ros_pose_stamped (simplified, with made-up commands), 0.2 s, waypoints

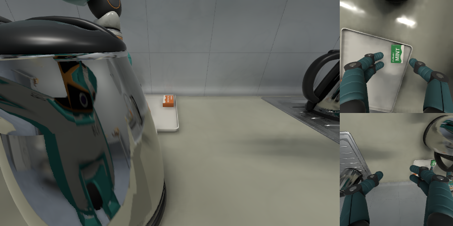R 324 -165 310, 31 1 -95, 1 100 1, 58, tips 0 -38 146, 12 37 147, -12 37 147. L 538 141 71, -18 -4 -98, -20 98 0, 56, tips 0 37 145, 12 -36 147, -12 -35 147. Base. Head 0 27. Camera 200 0 216, 89 0 -46, 0 -100 0
right_pose: {position: {x: 0.3240, y: -0.1651, z: 0.3097}, orientation: {x: 0.004, y: 0.987, z: 0.006, w: 0.159}}
right_gripper: {position: 0.0583}
right_thumb: {thumb_x: 0.0000, thumb_y: -0.0383, thumb_z: 0.1457}
right_index: {index_x: 0.0115, index_y: 0.0368, index_z: 0.1467}
right_middle: {middle_x: -0.0115, middle_y: 0.0374, middle_z: 0.1466}
left_pose: {position: {x: 0.5380, y: 0.1414, z: 0.0714}, orientation: {x: 0.100, y: -0.991, z: 0.009, w: 0.094}}
left_gripper: {position: 0.0556}
left_thumb: {thumb_x: 0.0000, thumb_y: 0.0371, thumb_z: 0.1452}
left_index: {index_x: 0.0115, index_y: -0.0357, index_z: 0.1466}
left_middle: {middle_x: -0.0115, middle_y: -0.0355, middle_z: 0.1466}
base: {forward: 0.0000, left: 0.0000, turn_left: 0.000}
head: {pan: 0.001, tilt: 0.479}

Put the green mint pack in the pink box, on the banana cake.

right_pose: {position: {x: 0.3237, y: -0.1651, z: 0.3097}, orientation: {x: 0.004, y: 0.987, z: 0.006, w: 0.159}}
right_gripper: {position: 0.0589}
right_thumb: {thumb_x: 0.0000, thumb_y: -0.0380, thumb_z: 0.1457}
right_index: {index_x: 0.0115, index_y: 0.0370, index_z: 0.1468}
right_middle: {middle_x: -0.0115, middle_y: 0.0371, middle_z: 0.1467}
left_pose: {position: {x: 0.5367, y: 0.1408, z: 0.0504}, orientation: {x: 0.105, y: -0.992, z: 0.007, w: 0.075}}
left_gripper: {position: 0.0501}
left_thumb: {thumb_x: 0.0000, thumb_y: 0.0348, thumb_z: 0.1451}
left_index: {index_x: 0.0115, index_y: -0.0339, index_z: 0.1466}
left_middle: {middle_x: -0.0115, middle_y: -0.0338, middle_z: 0.1466}
